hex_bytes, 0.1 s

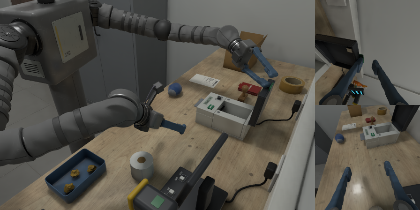R 29 493 596, 50 66 57, 77 -3 -64, 108. L 374 366 669, 39 29 -88, 12 -96 -26, 30. Camera 617, -1 58 82, 100 1 0

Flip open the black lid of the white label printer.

7397FA7327D483383A2117FA7CF76F800800800C11
